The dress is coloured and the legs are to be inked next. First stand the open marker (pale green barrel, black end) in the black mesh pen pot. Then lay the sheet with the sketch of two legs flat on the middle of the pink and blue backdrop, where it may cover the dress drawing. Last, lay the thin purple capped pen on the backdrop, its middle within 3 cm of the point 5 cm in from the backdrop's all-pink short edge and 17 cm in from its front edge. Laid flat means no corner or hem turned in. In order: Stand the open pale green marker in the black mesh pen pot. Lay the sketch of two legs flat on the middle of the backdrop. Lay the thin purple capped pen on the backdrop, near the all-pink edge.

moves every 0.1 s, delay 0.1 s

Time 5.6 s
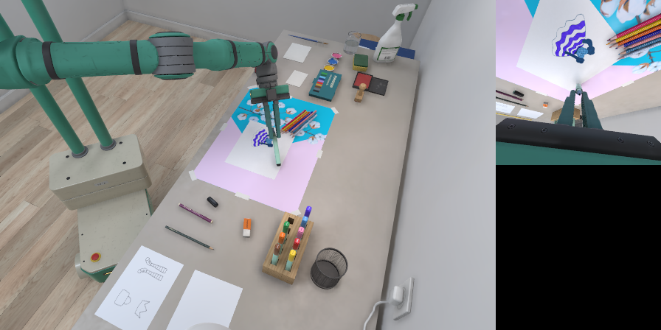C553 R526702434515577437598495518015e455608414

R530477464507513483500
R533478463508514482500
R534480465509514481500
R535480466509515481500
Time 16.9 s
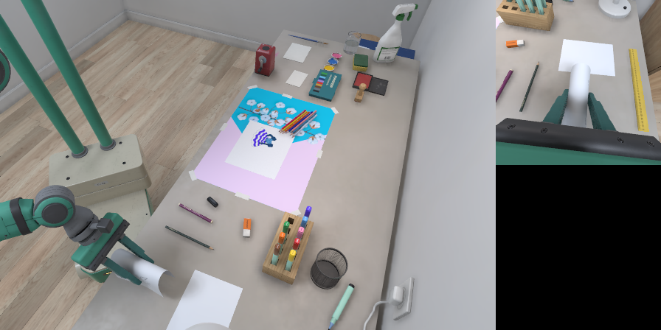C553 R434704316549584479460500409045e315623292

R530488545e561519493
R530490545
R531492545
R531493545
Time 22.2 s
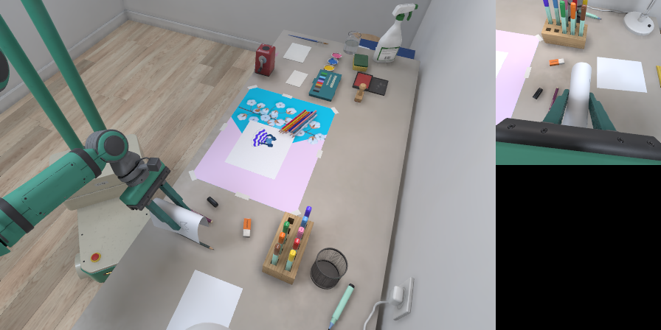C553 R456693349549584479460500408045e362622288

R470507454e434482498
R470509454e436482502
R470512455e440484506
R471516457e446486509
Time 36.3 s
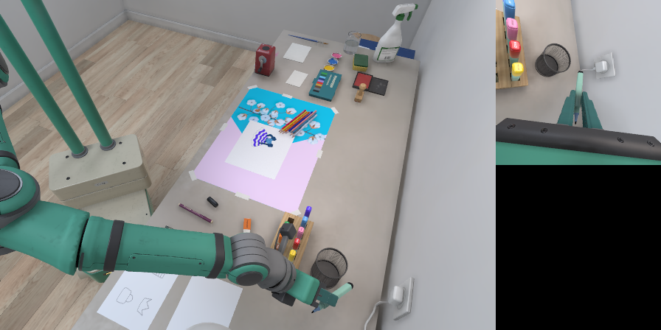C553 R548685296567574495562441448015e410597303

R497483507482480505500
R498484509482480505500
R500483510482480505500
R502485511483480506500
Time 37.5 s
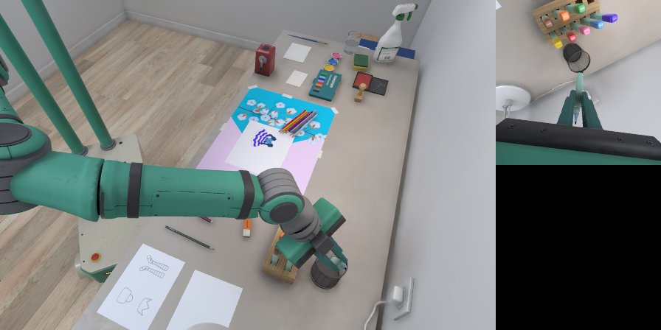C553 R552667310553584491569463563015e420584313

R513500516485477506500
R514505515486477506500
R512509513486478506500
R509513509488481505500
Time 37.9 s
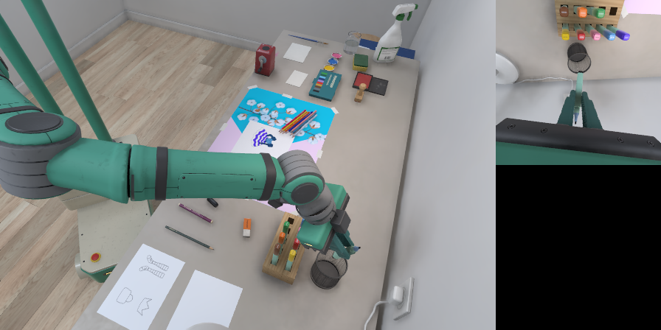C553 R558667317549587490544485588015e428586320

R506515508491484504500
R503510505495490502500
R500503499
R499500497
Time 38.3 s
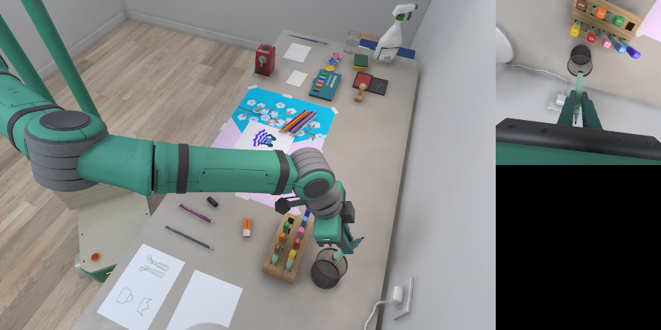C553 R561673321546588490523500597015e433591325

R500500498500500500500
hold
hold
hold
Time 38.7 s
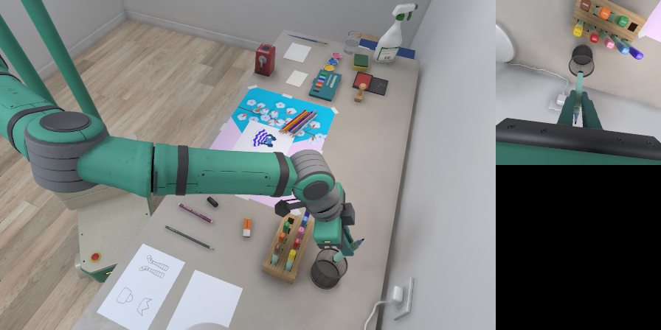C553 R560673320546588490522500597015e433591325

hold
hold
R500499503
hold
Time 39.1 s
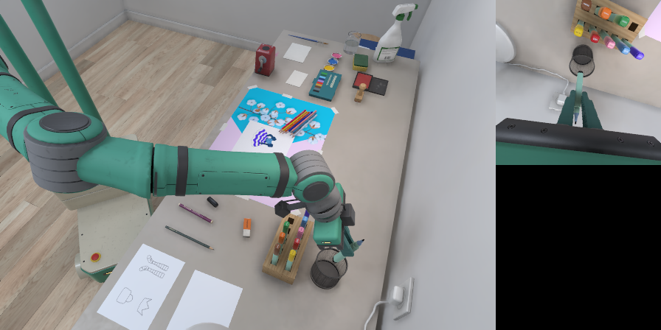C553 R560673320546588490522500597015e433591325

hold
hold
R499512501
R498525501
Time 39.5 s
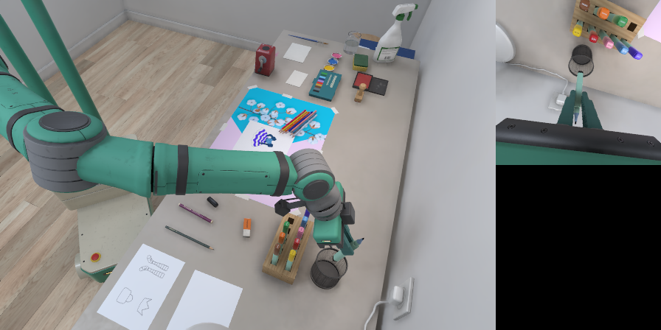C553 R560673320546588490522500597015e433591325

R497536501
R496541501
R496543501
R496539501
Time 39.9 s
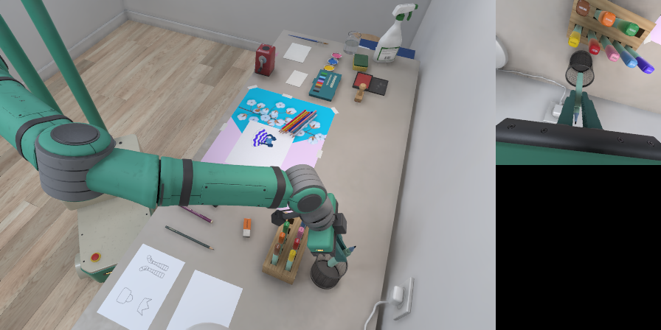C553 R559687321546588490522500598015e433598325

R496531500
R498522500
R499511500e502504503
hold
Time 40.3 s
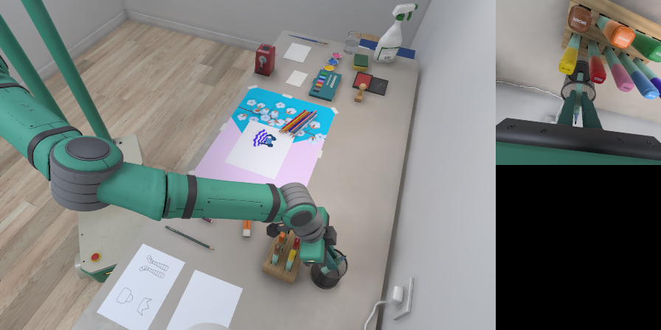C553 R558701321546588490522500597015e433606325

hold
R499500500
hold
R500500500500500500511
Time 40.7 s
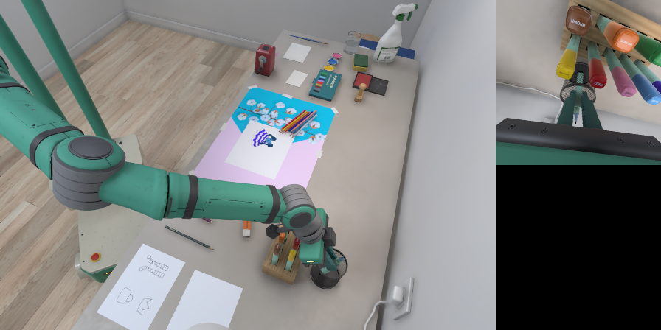C553 R558702321546588490522500597015e434606326

hold
hold
hold
R499497500
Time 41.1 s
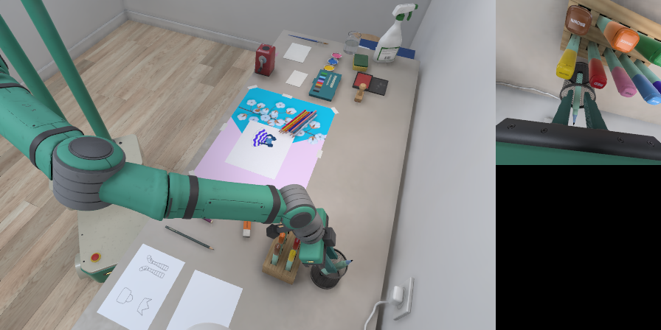C553 R558702321546588490522500598026e434606326

R495486499
R489474498500501500500
R478467495504507499500
R469467493507514499500
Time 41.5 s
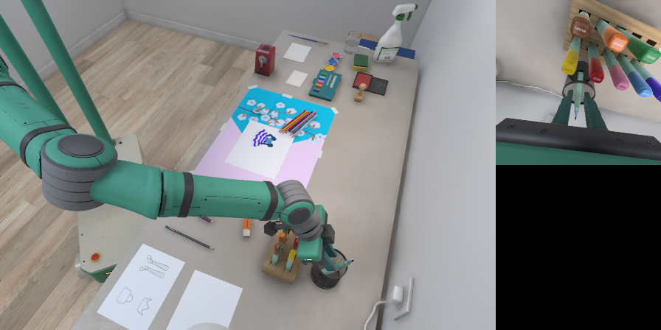C553 R555696321546588489523500597026e431601323

R463473490510520498500
R461481490512524497500
R460487488513525497500
R461491489513525497500
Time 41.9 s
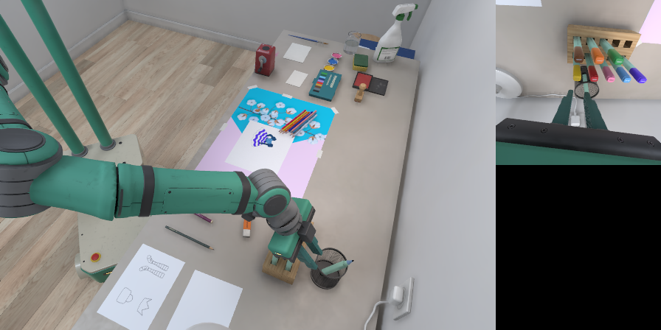C553 R543685318547588488544489589026e418586311

R462495489513525497500
R463497490513525496500e470484484
R463499491513525496500
R464500491513525496500
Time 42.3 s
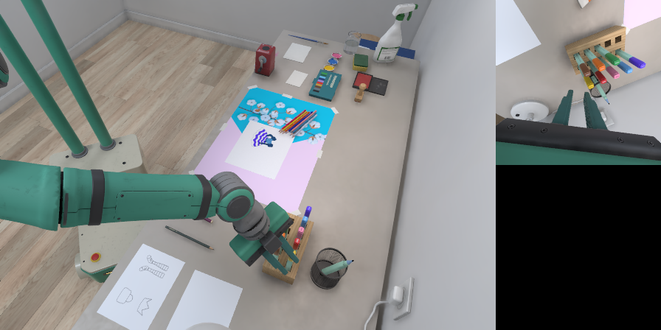C553 R524681313547587487575468559026e405578303

R465502492513525496500
R465502494513525496500
R465503494513525496500
R466504495513525496500
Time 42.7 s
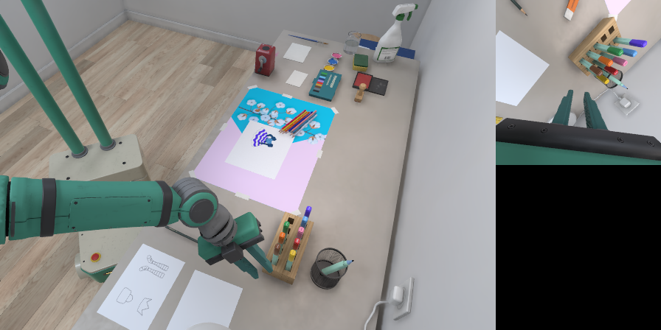C553 R510682310548587486586456525026e391576296

R466505496513525496500
R466506498513525496500
R466506499513525496500
R467506499513525495500
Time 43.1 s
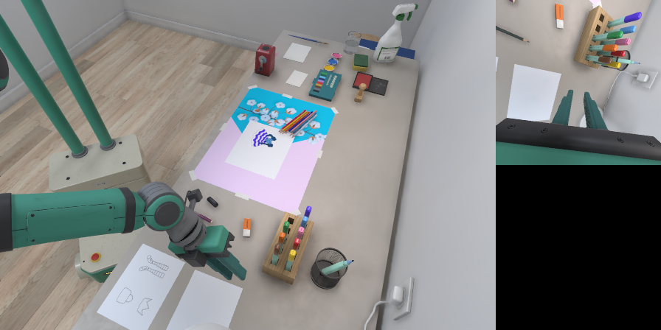C553 R493684308548586484584450478026e377580290

R466507500513525495500e464520490
R466508501513524495500e464522492
R467508502513524495500e463525493
R466509503513525495500e462529495
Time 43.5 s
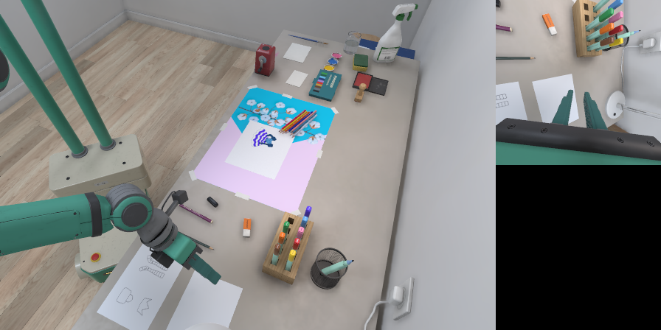C553 R480686308548586483567451444026e361589286

R465510504513525495500
R464510505513525495500
R465511506513524495500
R466511508513524495500
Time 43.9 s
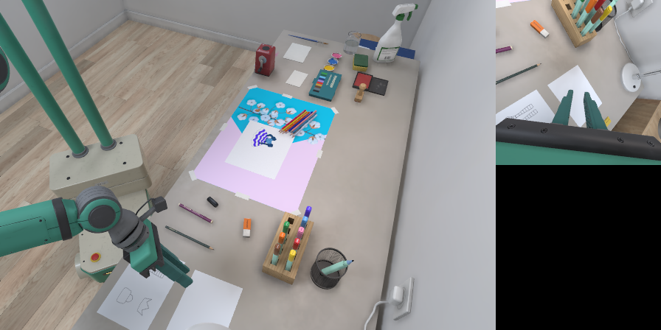C553 R465690308549585482536461415026e343603284

R466512507513524494500
R464513504513524494500e455537513
R460515501513524495500
R459517500512524495500
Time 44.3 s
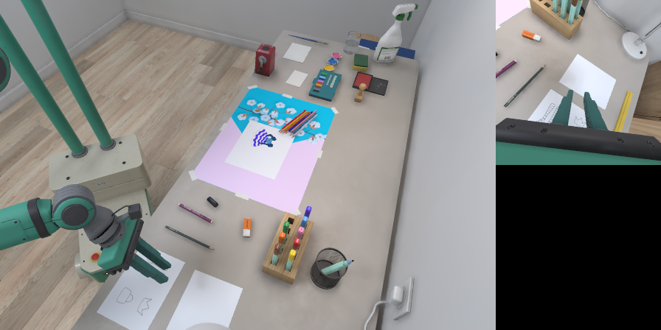C553 R448696312550585481496480402026e325620289

R464519500511522495500
R472519500510518496500
R484512499506510498500
R494504500
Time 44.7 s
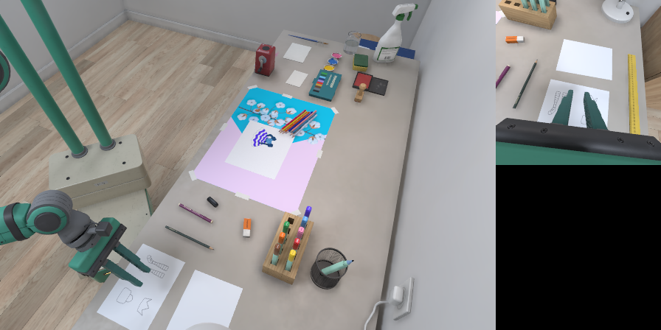C553 R433704312550584479464499407026e305636300

R500501501
hold
hold
hold
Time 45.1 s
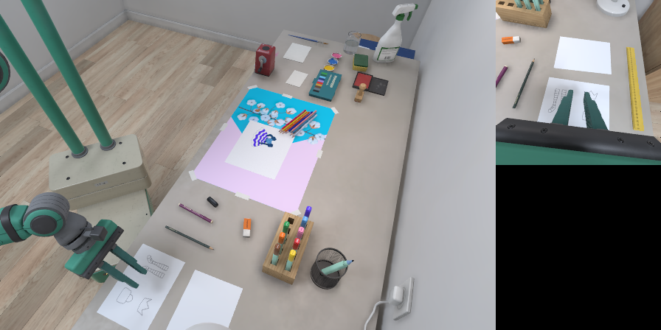C553 R431705312549584479461500408026e303637301

R500500500
hold
R500500499500501500500
hold
R500500500
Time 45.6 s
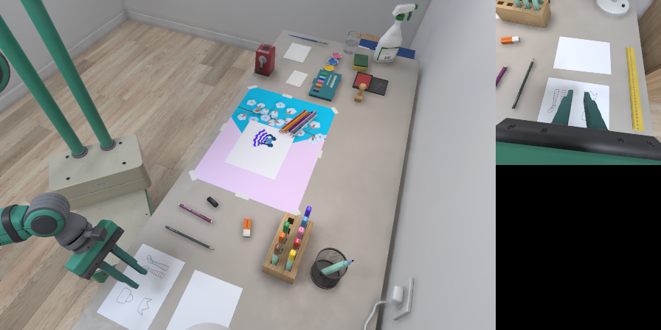C553 R432705312549585479461500408026e303637301

hold
R500506501500499500540
R501517501500499500540e501507503
R501525501500500500540e501513505
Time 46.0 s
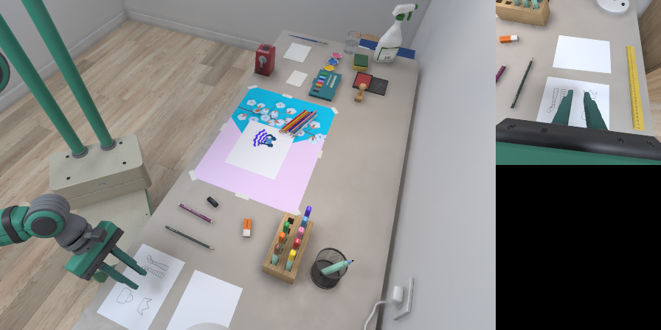C553 R431707312549585479461500408026e303638302

R500527501500500500540e500516507
R499527499500500500540e498515508
R499524498500500500540e499513507
R499517498500501500540e499509505
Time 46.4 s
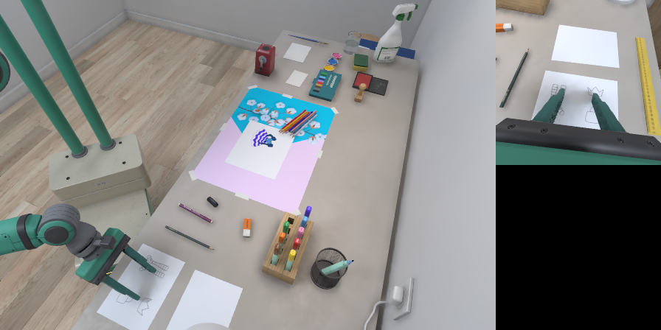C553 R432717313549585480461500408066e303644304

R499508499500501500540
R499503499500500500526
hold
hold
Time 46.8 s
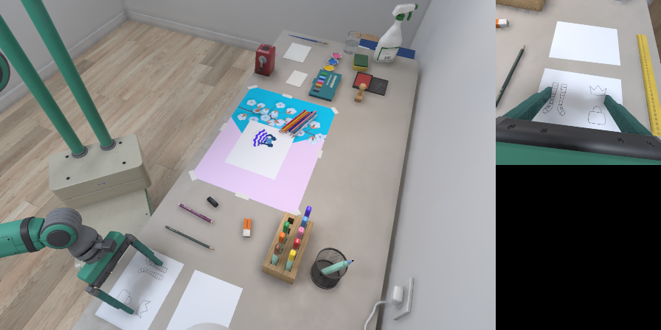C553 R431721312550584479461500408127e303646306

hold
hold
hold
R499504501500500501460
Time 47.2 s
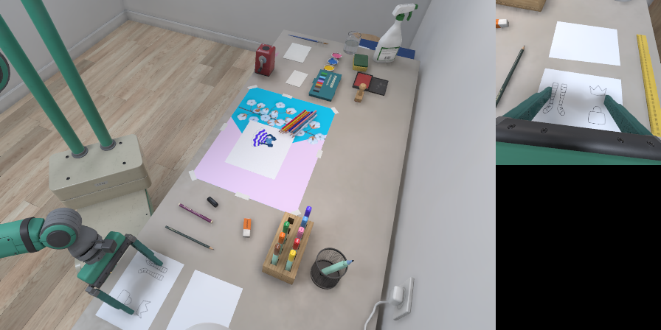C553 R432721312550584479461500408127e303646305

R499505501500500501490
R499505500501500501490
R500505499501501501490
R500505500500501501490
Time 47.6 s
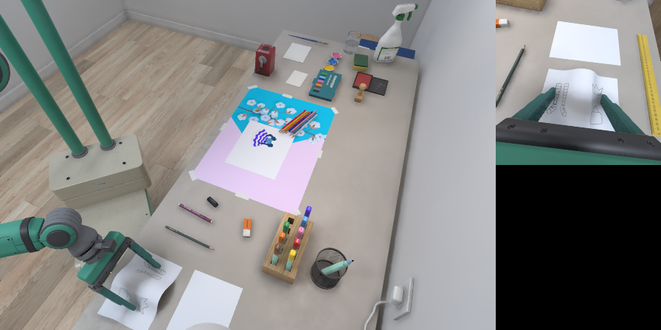C553 R431721312550584479461500408100e303646305

R500504500500500500490
R500504500500500500490
R499503499500500501490
R499497500501500501490
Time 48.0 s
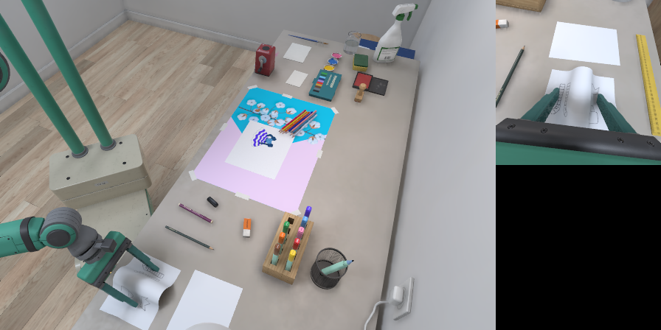C553 R431721312550584478460500408091e302647306

R500491500501500501490
R501485500500500501490
R501483501500500500490
R500489500
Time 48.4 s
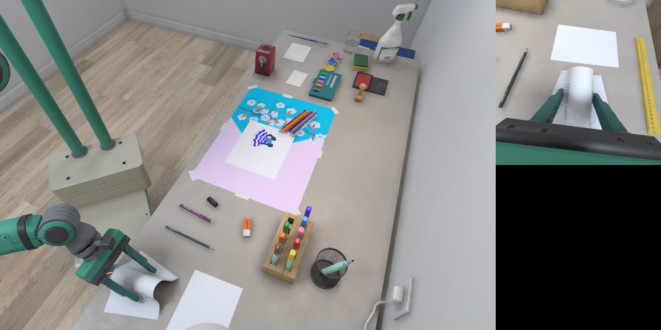C553 R432717313549585479461500408063e303644305

R499496498
R499499498
hold
hold
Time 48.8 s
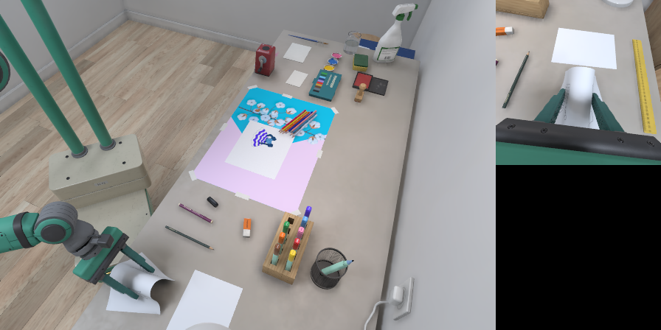C553 R431715312549584479461500408063e303643304

R500500500500500500503
hold
R500500500500500500497
hold
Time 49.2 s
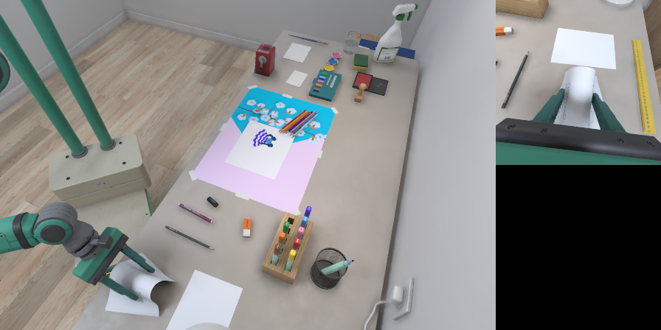C553 R431715312549584479461500408066e303643304

hold
R501486503500500500482
R503472507e507486490
R512468519
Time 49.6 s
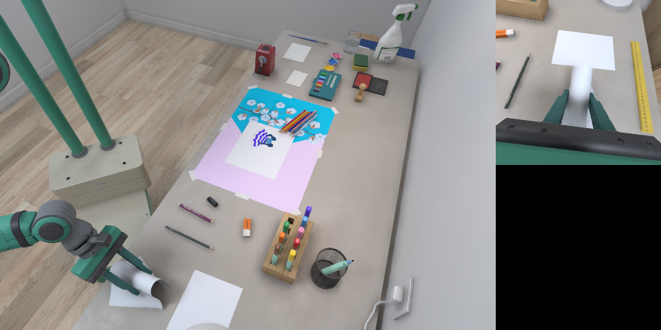C553 R432711312549584479460500408045e303642303

R522472532
R528478540
R530483543e558515488
R530487544
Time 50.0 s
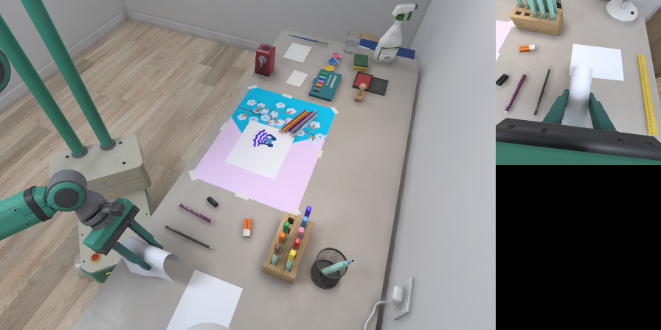C553 R440700324549584479461501408045e317642298

R530490545
R530492546
R531493546
R531495546
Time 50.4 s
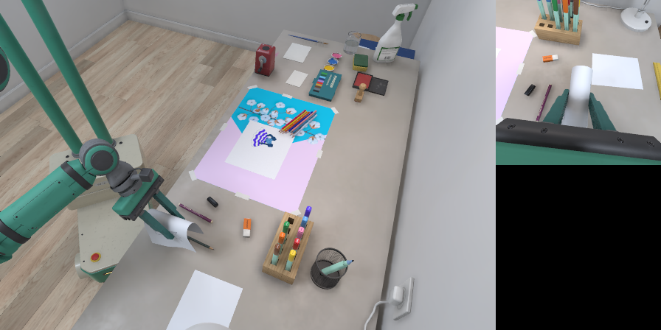C553 R452696343549584479460500408045e344650296

R531496546e571507513
R531496546e575486509
R530497544e577467507
R530498542e574461511
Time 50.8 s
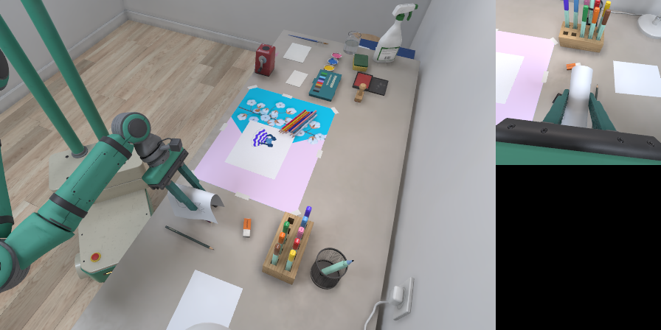C553 R466694364549585479461500408045e376651301

R530499543500500500500e569465519
R531499544e563475527
R531500545e557478531
R530501545e552480534
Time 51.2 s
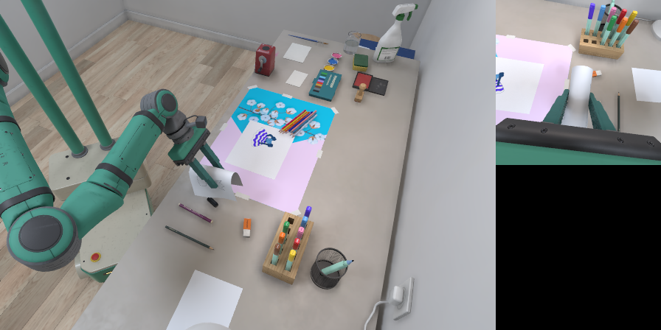C553 R481693385549584478460499408045e407637309

R530502545e545490538
R530504546e539500541
R530505546
R530506545
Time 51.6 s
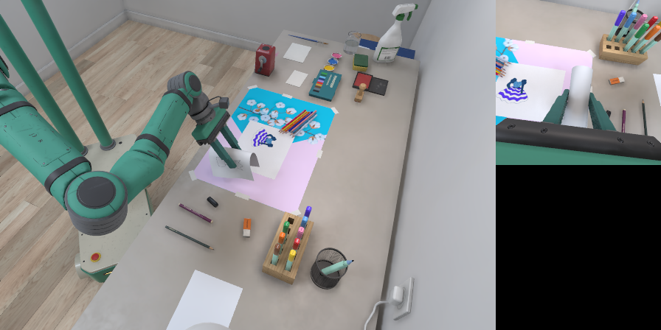C553 R495695405549585478460499408045e428632326

R529507545
R529510545
R529513544
R527519541
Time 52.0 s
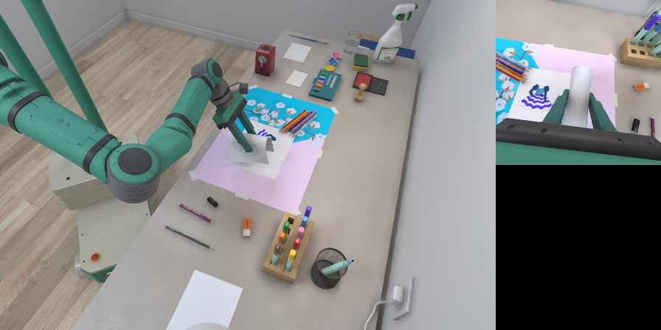C553 R508698424548585478460499408045e440634346

R523525535
R515527521
R506525507
R501515500
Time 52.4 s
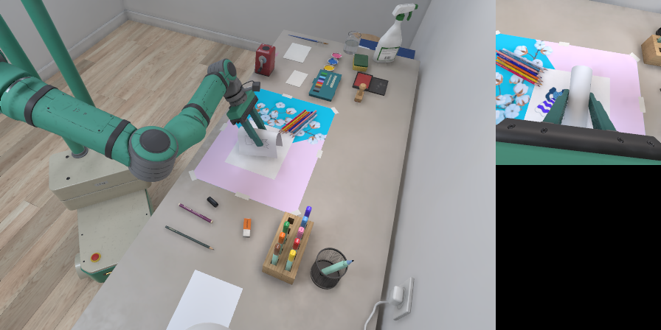C553 R516709437549585478460499408045e446638362

R500505499
hold
hold
hold
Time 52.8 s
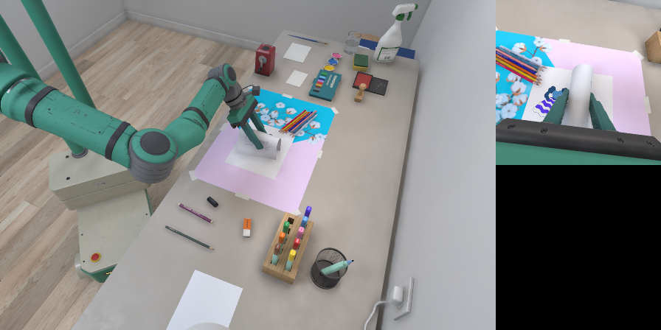C553 R516711437549584479460500408045e445640363

hold
R500500498
hold
R500499499
hold
